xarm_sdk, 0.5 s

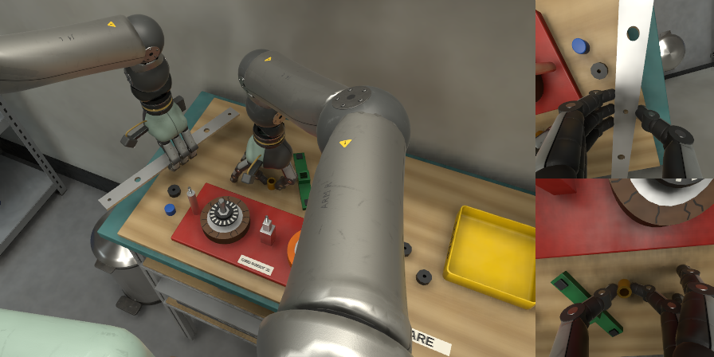R 633 -120 33, 0 0 -100, 27 96 0, 14, tips 0 -17 144, 23 79 145, 0 14 146, -23 78 145. L 653 96 72, -1 0 -100, 59 81 -1, 26, tips 0 23 145, 23 -20 147, 0 -20 146, -23 -20 146. Base. Camera 80 -229 838, 57 12 -82, 16 -99 -4
right.set_servo_cartesian([633.3, -120.4, 33.3, 179.7, 0.2, 164.5])
right.set_gripper_position(93)
right.move_thumb(0.0, -17.3, 144.1)
right.move_index(23.0, 78.8, 144.7)
right.move_middle(0.0, 14.2, 145.6)
right.move_ring(-23.0, 77.7, 145.0)
left.set_servo_cartesian([652.6, 96.4, 71.5, -179.7, -0.5, 143.9])
left.set_gripper_position(174)
left.move_thumb(0.0, 23.5, 144.8)
left.move_index(23.0, -20.1, 146.6)
left.move_middle(0.0, -20.1, 146.0)
left.move_ring(-23.0, -20.2, 146.0)
base.move(0.0, 0.0, 0.0)

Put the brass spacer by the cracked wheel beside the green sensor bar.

right.set_servo_cartesian([633.1, -120.3, 29.1, 180.1, 0.6, 165.4])
right.set_gripper_position(0)
right.move_thumb(0.0, -15.8, 143.5)
right.move_index(23.0, 78.9, 144.8)
right.move_middle(0.0, 11.1, 144.6)
right.move_ring(-23.0, 78.4, 144.6)
left.set_servo_cartesian([652.4, 96.3, 71.8, -179.7, -0.5, 143.9])
left.set_gripper_position(76)
left.move_thumb(0.0, -2.1, 134.4)
left.move_index(23.0, -3.9, 140.7)
left.move_middle(0.0, -5.2, 140.2)
left.move_ring(-23.0, -5.4, 140.7)
base.move(0.1, 0.1, 0.0)
